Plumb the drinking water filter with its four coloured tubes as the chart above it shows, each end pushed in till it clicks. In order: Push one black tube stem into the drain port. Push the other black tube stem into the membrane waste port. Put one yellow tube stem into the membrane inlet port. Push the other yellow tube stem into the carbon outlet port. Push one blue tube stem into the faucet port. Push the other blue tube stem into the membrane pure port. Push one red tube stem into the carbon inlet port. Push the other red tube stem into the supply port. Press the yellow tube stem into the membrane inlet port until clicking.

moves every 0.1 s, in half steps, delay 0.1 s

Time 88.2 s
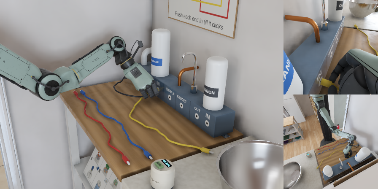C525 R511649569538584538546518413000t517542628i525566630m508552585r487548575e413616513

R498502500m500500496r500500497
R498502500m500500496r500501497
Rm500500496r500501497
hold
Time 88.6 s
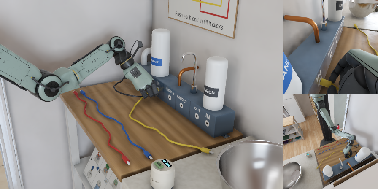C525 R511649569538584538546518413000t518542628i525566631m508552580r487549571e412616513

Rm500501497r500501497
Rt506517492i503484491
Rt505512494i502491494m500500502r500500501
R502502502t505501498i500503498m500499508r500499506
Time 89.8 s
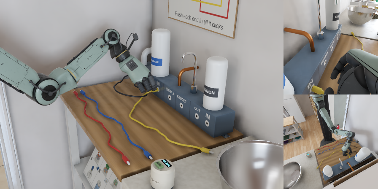C525 R507639563537586535551512415013t523534629i523578630m508553589r487549579e410619511

R534496431464460492500
R535498424462460493500
R537496424460460491500
R537496424460460491500
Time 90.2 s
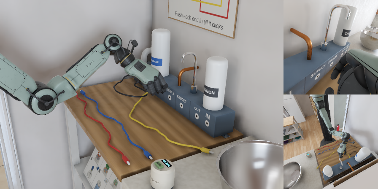C525 R515638547533592520575488434012t522534629i523578630m508553589r487549579e410624503

R535500424462460493500
R535500424462460493500
R535500424462458491500
R533500425462458491500
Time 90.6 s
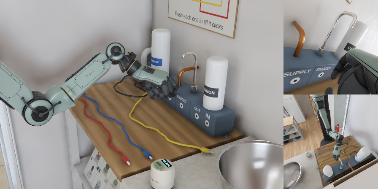C525 R524638527535594501590467472012t522534629i523578630m508553589r487549579e408630490

R533502425462460493500
R535502424462460493500
R533502425462460493500
R531502425464460492500
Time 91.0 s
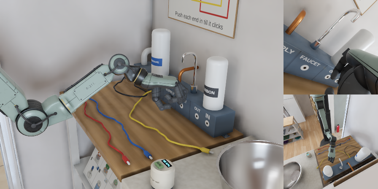C525 R531638512541590487591460507012t522534629i523578630m508553589r487549579e408633483

R529504427466462492500
R530504431466464492500
R528504434466466494500
R527504436468466494500
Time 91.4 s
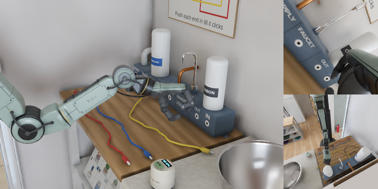C525 R539639494552582475580463547012t522534629i523578630m508553589r487549579e409634472

R527504436470466493500
R527504436468468494500
R525504436468468494500
R523506441469466496500
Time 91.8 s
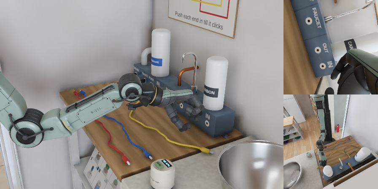C525 R544639482561574471566473570012t522534629i523578630m508553589r487549579e411633467

R522506443466464494500
R519516452468466494500
R512536467473472495500
R507538482481480497500
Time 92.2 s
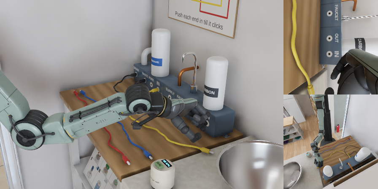C525 R549642470572564472544489589012t522534629i523578630m508553589r487549579e415631460

R501522494492490500500
R500504498
hold
hold
R500492498500488500500
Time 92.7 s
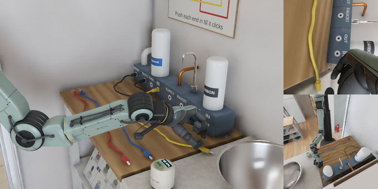C525 R550646469574562473538494592012t522534629i523578630m508553589r487549579e416630459

R500484498500474500500
R501478494500464500500
R500482492500460500500
R501504494500470500500
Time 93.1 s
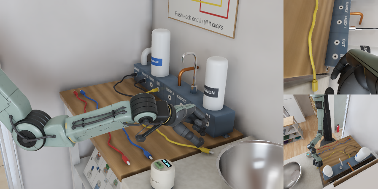C525 R550643469578561486522495597012t522534629i523578630m508553589r487549579e419628455

R500526498500482502500
R498524500
R500506500
R500500500500500500500
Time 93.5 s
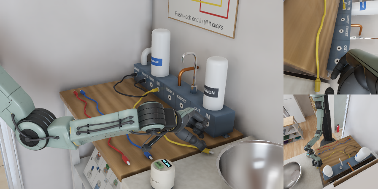C525 R550646469579562498507495600012t522534629i523578630m508553589r487549579e423625452

hold
R500500500500502500500
R502504500500510500500
R504506501500518500500
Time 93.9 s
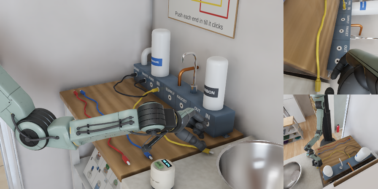C525 R550646469579562498507495600012t522534629i523578630m508553589r487549579e423625452

R505510503500526500500
R504512501500530500500
R506512501500534500500
R506510501500534498500
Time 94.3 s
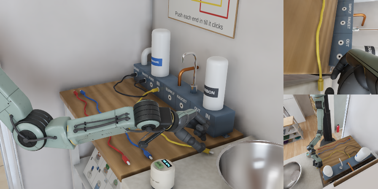C525 R551648468577562484525495597012t522534629i523578630m508553589r487549579e419628456

R504512501500532498500
R504510501500528500500
R502514502498520500500
R502518500498512498500
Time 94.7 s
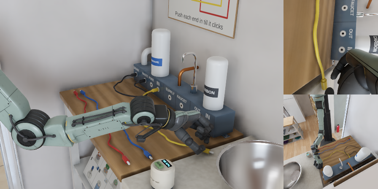C525 R552651467570562465549495587012t522534629i523578630m508553589r487549579e416631461

R502524500
R502524500
R500516500
hold
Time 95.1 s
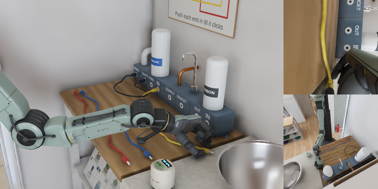C525 R553655467569561462552495585012t521535628i523578630m508553589r487549579e415631461

Rt502500501
hold
Ri500498500
Rt502504500i501495500
hold
Ri501495500
Ri500495500
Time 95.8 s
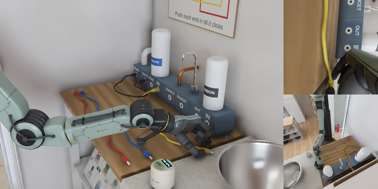C525 R553655467569561462552495585008t521537628i524576631m508553589r487549579e415631461

Ri501495500
Rt501502501i501495500
Ri501494500
Rt501503500
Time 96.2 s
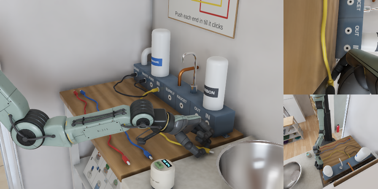C525 R553655468570561462552494585004t522539628i524572631m508553589r487549579e415631461

Rt500499500i500498499
Rt501506497i501493496m500500499r500500499
Rt502512493i503487492m500500496r500500496
Rt503517491i504483490
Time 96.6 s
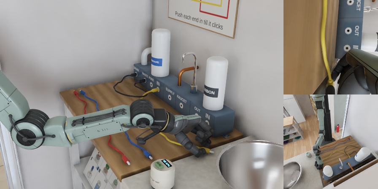C525 R553655467570561462552494585001t522541628i524570631m508553589r487549579e415631461

Rt502515492m500500496r500500496
Rt502516492m500500496r500500497
Rm500500496r500500497
Rm500500496r500501497
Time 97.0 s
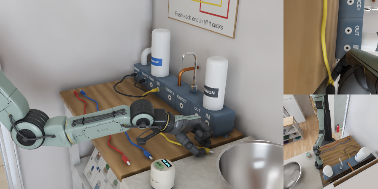C525 R553655467570561462552494585001t522541628i524570631m508553583r487549574e415631461

Rm500500496r500501497
R498504498
R498484500m500500497r500501497
R497460505500498502500
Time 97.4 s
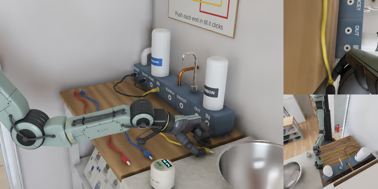C525 R552654467569561462552495585001t522541628i524570631m508553578r487550570e415631461

R489450516498486500500t502514493i503485492m500501498r500501498
R479456530494472501500t502513494i503486493m500501498r500501498
R470462548490458502500t501511495i502488494
R467464561488448500500t501513493i502486492
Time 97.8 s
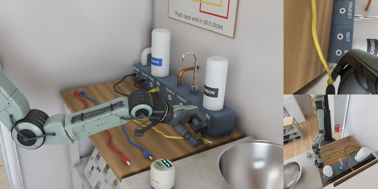C525 R550646471573561468542497591001t522541628i525569631m508554576r487551568e415631461

R463472566488444502500t502515492i503485491
R462482566488442502500t502517491i503483490
R462496566488442502500
R465508565488442502500t504517492i495484490
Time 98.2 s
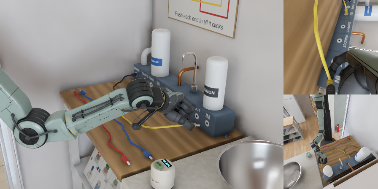C525 R542640486580559494503507600000t521542628i533568631m508554575r487551567e418629461

R472514558489444504500i497483489
R483518550489450504500
R506524546493464503500
R528526542496478503500
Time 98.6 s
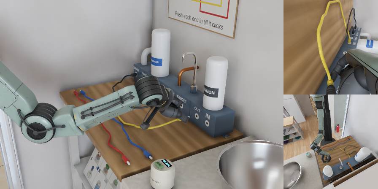C525 R536642500577561520464516592001t521541629i524569632m508554575r487551567e424625462

R537520534498488500500
R535510522
R518502511
hold
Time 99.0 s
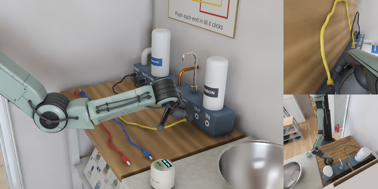C525 R543647508574562527454517587001t522541629i524569632m508554575r487551567e433617464

Rt503517491i503484490
R500500500t503512494i503488493r500501500
Rt502508496i500491495
hold
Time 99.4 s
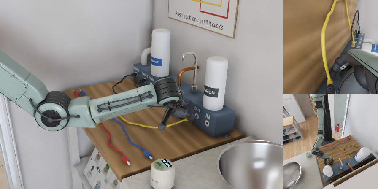C525 R543647508574562527454517587001t522542629i528569632m508554575r487552567e433617465

hold
hold
hold
hold
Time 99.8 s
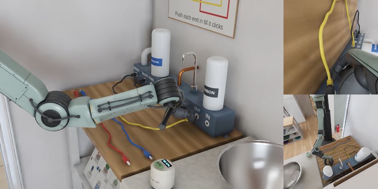C525 R543647508574562527454517587002t523541629i525569631m508554575r487552567e433617465

hold
R502498500
R504496501
R507496503
R507500505
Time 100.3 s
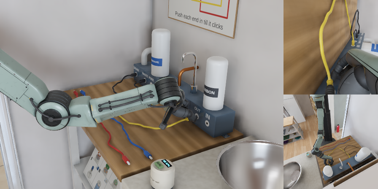C525 R544646508574562527454517587002t523541629i525569631m508554575r487552567e434616465

R507500505
R507500503
R507498503
R507500503
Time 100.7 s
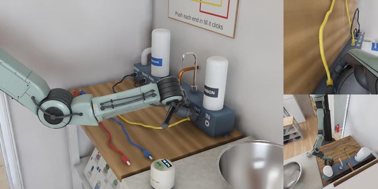C525 R545646509574562527454517587002t523541629i525569631m508554575r487552567e435615465

Rt501510495
Rt501512494i502489494r500499501
Rt501514493i502488493
Rt502515492i503486492
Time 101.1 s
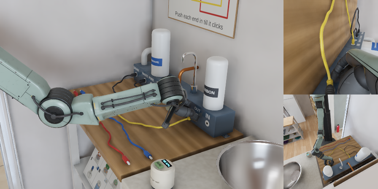C525 R546646510574562527454517587002t523541629i524569631m508554575r487552567e436614465

Rt502517491i503485491
Rt502519491i503483490
Rt502518491i501483489
hold
